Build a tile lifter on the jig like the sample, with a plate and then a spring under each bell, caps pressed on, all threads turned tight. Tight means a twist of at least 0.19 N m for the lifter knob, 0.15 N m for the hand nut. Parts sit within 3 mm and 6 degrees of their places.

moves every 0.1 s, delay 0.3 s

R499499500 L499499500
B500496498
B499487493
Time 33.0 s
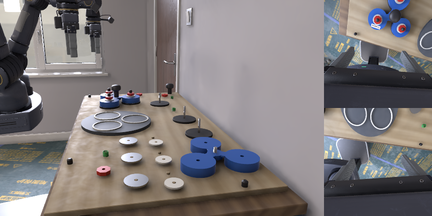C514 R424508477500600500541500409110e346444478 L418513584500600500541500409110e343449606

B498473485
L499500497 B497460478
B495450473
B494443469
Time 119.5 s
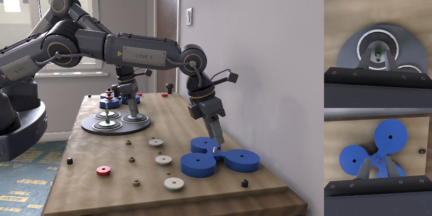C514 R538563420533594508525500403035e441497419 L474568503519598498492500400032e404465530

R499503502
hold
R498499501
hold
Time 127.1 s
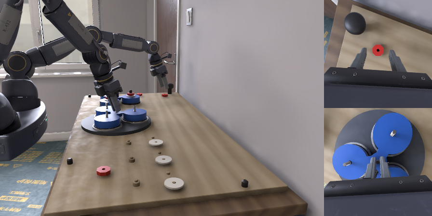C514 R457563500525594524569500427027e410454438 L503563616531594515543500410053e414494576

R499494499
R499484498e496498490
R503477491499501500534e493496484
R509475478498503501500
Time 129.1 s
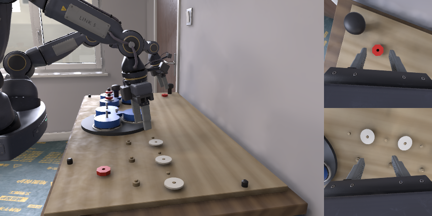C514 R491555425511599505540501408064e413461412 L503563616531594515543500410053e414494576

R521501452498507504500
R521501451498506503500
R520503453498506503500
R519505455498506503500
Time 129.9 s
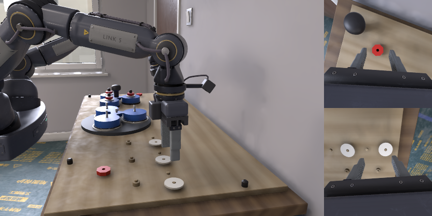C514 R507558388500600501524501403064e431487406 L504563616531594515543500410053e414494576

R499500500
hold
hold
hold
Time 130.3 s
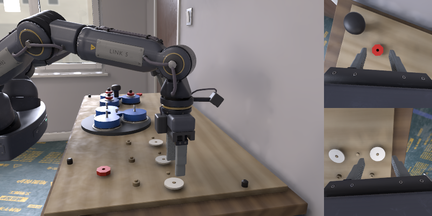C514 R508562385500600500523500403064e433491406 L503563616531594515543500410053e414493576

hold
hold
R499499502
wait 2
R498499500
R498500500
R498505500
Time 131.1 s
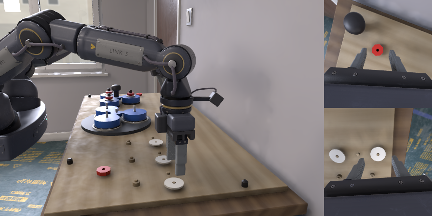C514 R508562386500600500523500403064e433491406 L504563616531594515543500410053e414493576

R498512500
R498518500
R498519500
R498515500
R498511500500501500460
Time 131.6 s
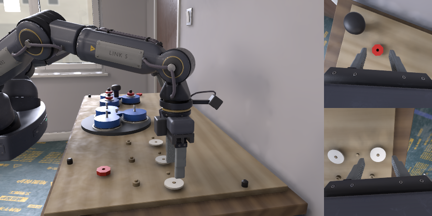C514 R508567386500600500523500403064e434492405 L503563616531594515543500410053e414493576

R498507500500501500460
R499504500500500500460
hold
hold
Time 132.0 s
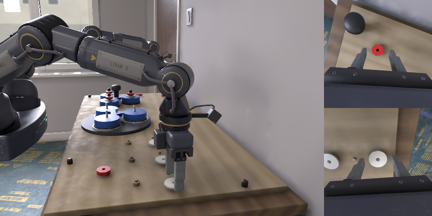C514 R508573386500600500522500403064e434494405 L504563616531594515543500410053e414493576

R498498501500500500460
R498498501500500500490
R499499500500500499490
R499499500500500499490
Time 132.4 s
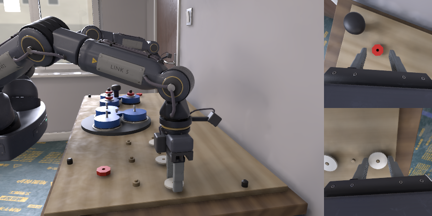C514 R508574386500600500523500403044e434494405 L504563616531594515543500410053e414493576

R499499500500500500500
hold
hold
hold
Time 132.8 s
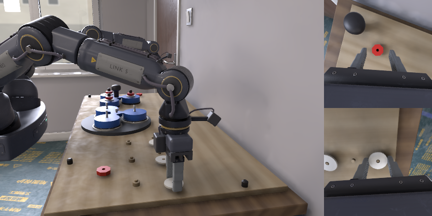C514 R508573386500600500523500403044e434494405 L503563616531594515543500410053e414493576

R498489501
R497478504
R491472514
R485473526e485469504
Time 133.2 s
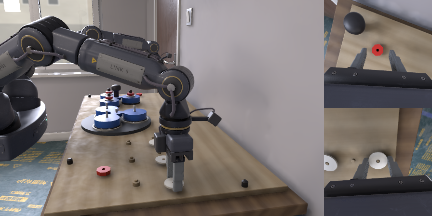C514 R508573386500600500523500403044e434493405 L504563616531594515543500410053e414493576

R479479537
R475486544
R474489546
R474489546
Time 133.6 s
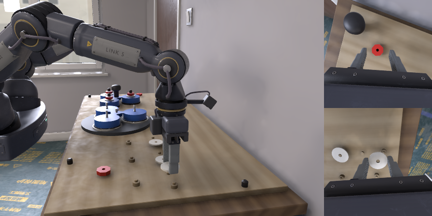C514 R504562393500600500523500403044e427480407 L503563616530594515543500410053e414493576

R474489547
R475490546
R475490546
R474490547
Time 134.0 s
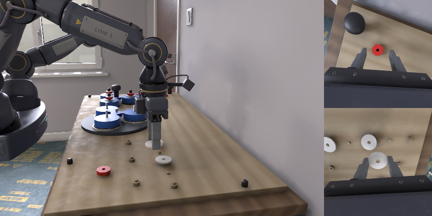C514 R493558413500600500523499403044e419467412 L503563616530594515543500410053e414493576

R474489546
R474489545500499500500
R474490545
R474490546
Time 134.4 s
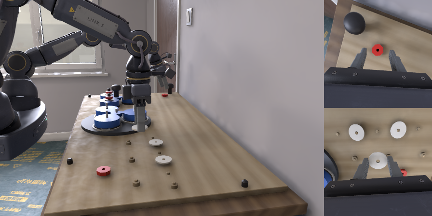C514 R482554433500600500523500403044e413459418 L503563616530594515543500410053e414493576

R475490546
R475490546
R474490546
R474490545
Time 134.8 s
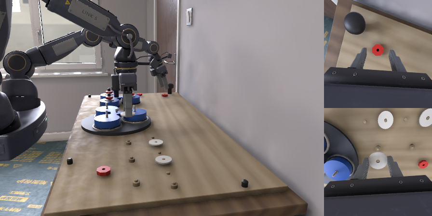C514 R471550453500600499523499403044e408454424 L503563616530594515543500410053e414494576

R475493543
R478498539
R484508528
R491515515e510506506
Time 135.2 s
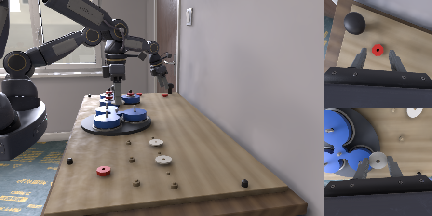C514 R461546473500600499523499403044e405451430 L503563616531594515543500410053e414494576

R497511505e508505501
R499503500501499500500
R499499499
hold
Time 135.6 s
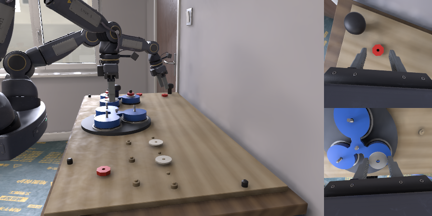C514 R455550483500600499524499403044e408453433 L503563616530594515543500410053e414494576

hold
hold
R499500498
R500500498
hold
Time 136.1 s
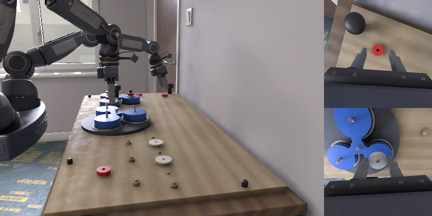C514 R455550483500600500524500403044e408453433 L503563616531594515543500410053e414494576

hold
hold
R494504498
R489508497
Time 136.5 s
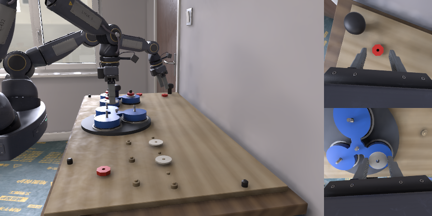C514 R455550483500600500524500403044e408453433 L503563616531594515543500410053e414494576

R488510497
R490510497
R493510497
R496509498
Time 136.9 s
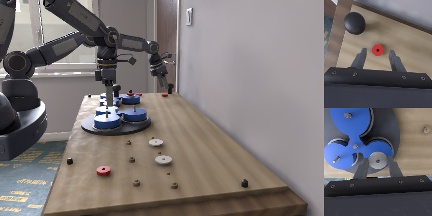C514 R452553482500600500524500403044e407452433 L503563616531594515543500410053e414494576

R498507499
R499505500
R499505500
R499505499
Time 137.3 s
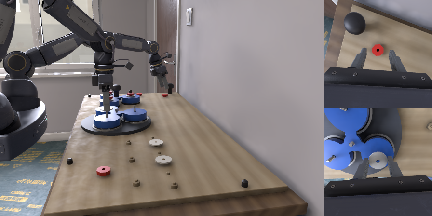C514 R450557482500600500524500403044e408453433 L503563616531594515543500410053e414494576

R499503499
hold
hold
R499507500
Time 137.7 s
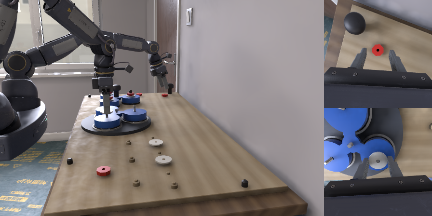C514 R450559482500600500524500403044e409453434 L503563616531594515543500410053e414494576

R499513500
R499511499
R499505499500500500514
R499502499
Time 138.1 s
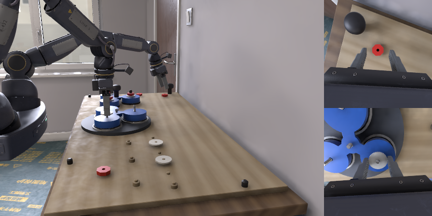C514 R450563482500600500524500403044e411454435 L503563616531594515543500410053e414494576

hold
hold
hold
hold
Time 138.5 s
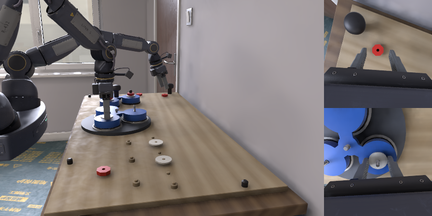C514 R450564482500600500524500403052e412455435 L503563616531594515543500410053e414494576

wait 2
R500489498
R503478494500500500506
R511473484
R520475473
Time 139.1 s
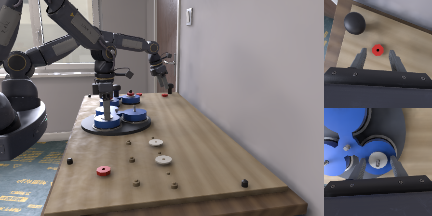C514 R450563482500600500524500403058e411454435 L503563616531594515543500410053e414494576

R528485463
R532496457
R534502455
R534502455
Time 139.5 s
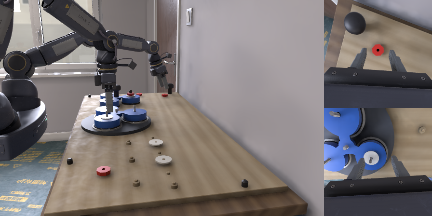C514 R459553471500600500524500403064e407453428 L503563616531594515543500410053e414494576

R534502455
R533503456
R534503455
R533503456
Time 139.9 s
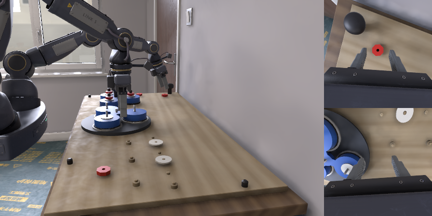C514 R472553454499600500524500403064e411457423 L503563616531594515543500410053e414494576

R534502455
R534503456
R532505458
R528508462
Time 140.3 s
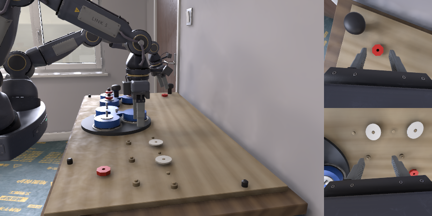C514 R489555433499600500524500403064e419464418 L503563616531594515543500410053e414494576

R519514473
R510518486
R504512495
hold
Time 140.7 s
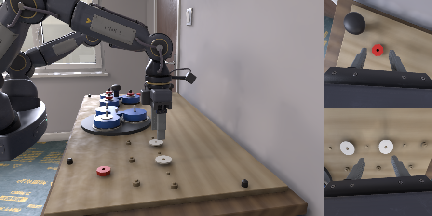C514 R500558418499600500524500403064e427474414 L504563616531594515543500410053e414493576

hold
hold
hold
hold
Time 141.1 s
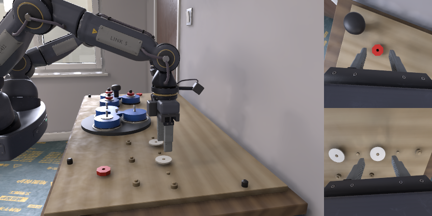C514 R502563415500600500524500403064e428476414 L503563616531594515543500410053e414493576

R498499501
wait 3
R499506500
R498513500
R498518500
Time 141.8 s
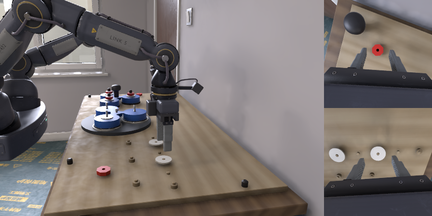C514 R502562416500600500524500403064e428476414 L503563616531594515543500410053e414493576

R499518499
R499515500
R499511500500500500460
R499507500500500499460
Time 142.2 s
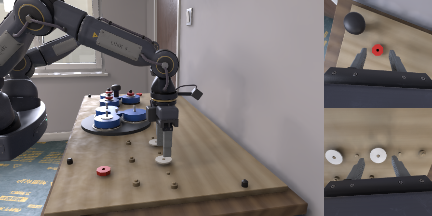C514 R502570416500600500524500403064e430479414 L503563616531594515543500410053e414493576

R499504500500500499460
hold
R499500500500500500460
R499499500500500500460
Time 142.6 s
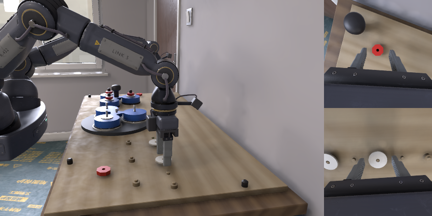C514 R502573416500600500524500403064e431480414 L504563616531594515543500410053e414493576

R499499500500500500490
R499499501500500500490
R499499501500500500490
hold
hold
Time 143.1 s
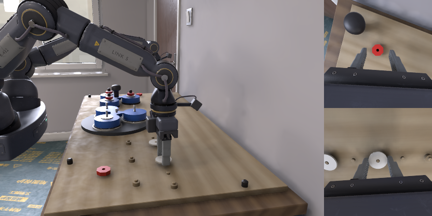C514 R502574416500600500524500403044e431480414 L503563616531594515543500410053e414493576

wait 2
R499489501
R498478504
R494471516
R490472530e491484508
R488477542500499500500
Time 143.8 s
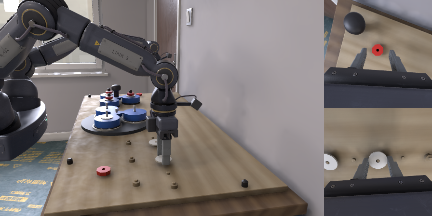C514 R502571416500600500524500403044e430478414 L504563616530594515543500410053e414493576

R486484549
R485487553500498500500
R485487552
R485487552
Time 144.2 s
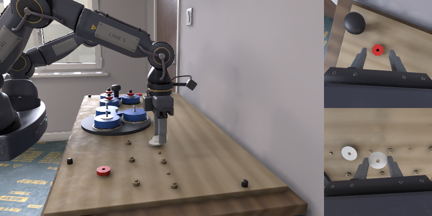C514 R498560430500600500525500403044e426470419 L503563616531594515543500410053e414494576

R485488551501499500500
R485488553
R486487552500499501500
R486487551500498501500
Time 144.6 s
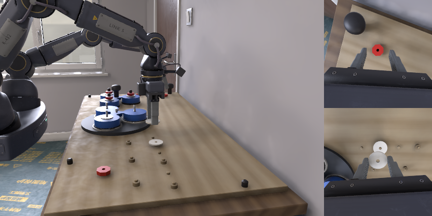C514 R492555453500600500527500404044e423465428 L503563616530594515543500410053e414494576

R485488551
R485488551
R485488551500499500500
R486490549
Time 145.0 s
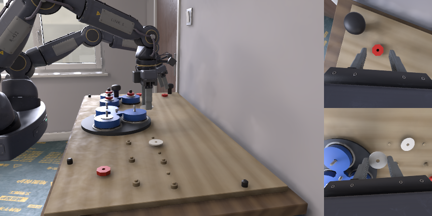C514 R486550475500600500529500404044e423464438 L503563616530594515543500410053e414494576

R487495545500499500500
R491506530501499499500
R494515517
R497512505
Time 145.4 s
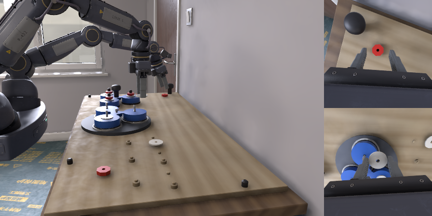C514 R480546497500600500530500405044e423464450 L503563616531594515543500410053e414493576

hold
R500499499500500500500
hold
R499500499
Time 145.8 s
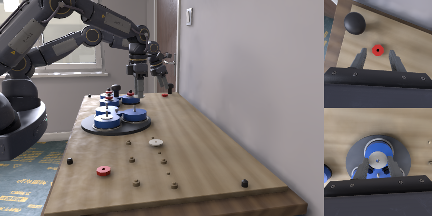C514 R478550504500600500531500405044e424466453 L503563616531594515543500410053e414493576

hold
R495503497
R490507496
R488510496
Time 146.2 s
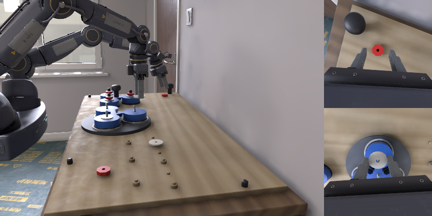C514 R478550504500600500531500405044e424466453 L503563616531594515543500410053e414493576

R490511496
R493510497
R496508498
R498506499
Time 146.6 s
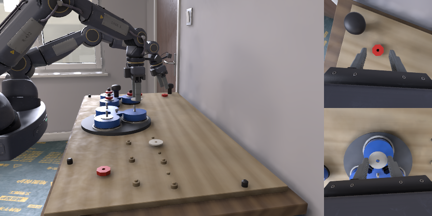C514 R474554503500600500531500405044e423464452 L503563616531594515543500410053e414493576

R499505499
R499505499
R499506499
hold
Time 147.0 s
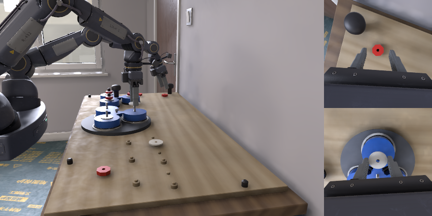C514 R473557503500600500531500405044e423465452 L503563616531594515543500410053e414494576

hold
hold
hold
hold
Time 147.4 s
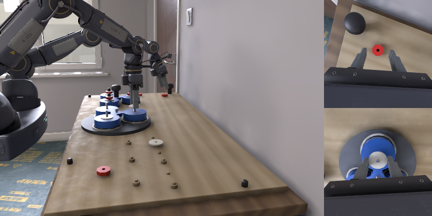C514 R473559503500600500531500405044e424466452 L503563616531594515543500410053e414494576

hold
R499499498
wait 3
R499507500e506506500
R499513500
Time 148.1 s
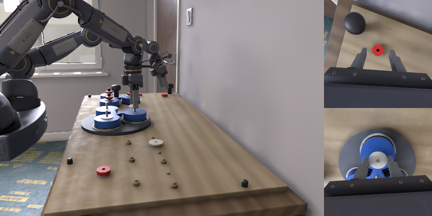C514 R473559502500600500531500405044e424465452 L503563616531594515543500410053e414494576

R499512499
R499506499500500500514
hold
R500500499
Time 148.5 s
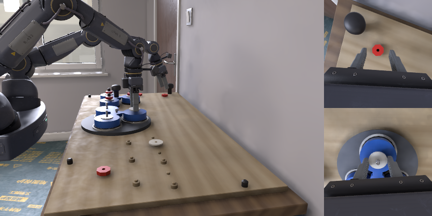C514 R473563502500600500531500405044e425467452 L504563616531594515543500410053e414494576

hold
hold
hold
hold
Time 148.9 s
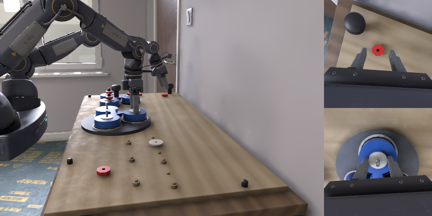C514 R473564502500600500531500405058e426468452 L503563616531594515543500410053e414493576

hold
R499490498
R501480495500500500506
R504474486
R508474475
R513483464
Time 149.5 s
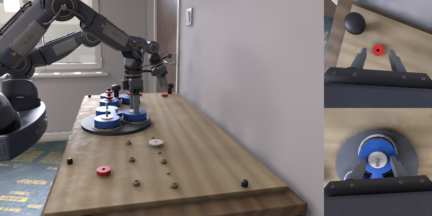C514 R474561502500600500531500405058e425466451 L503563616531594515543500410053e414493576

R516495457
R518502453
R517503453
R517503453
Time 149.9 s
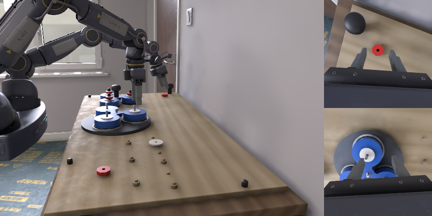C514 R478553490500600500531500405064e423463442 L503563616531594515543500410053e414494576

R518503452
R518503453
R517504454
R516507457
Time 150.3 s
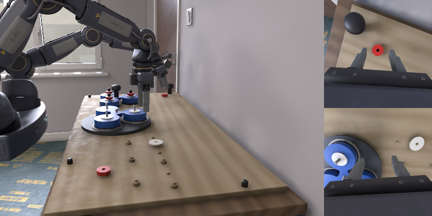C514 R486554470500600500531500405064e423465433 L503563616531594515543500410053e414494576

R514510461
R509514474
R504516488
R501511496
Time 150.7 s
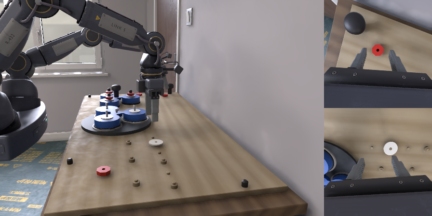C514 R494557451500600500531500405064e426468426 L503563616531594515543500410053e414493576

R499504499
hold
hold
hold
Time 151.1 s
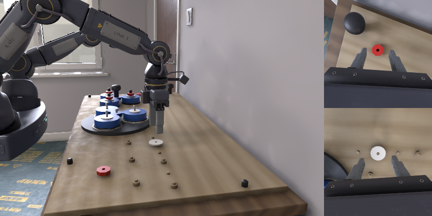C514 R496562446500600500531500405064e427471425 L504563616531594515543500410053e414493576

hold
R499506499
R499513499
R499518499
R499519500
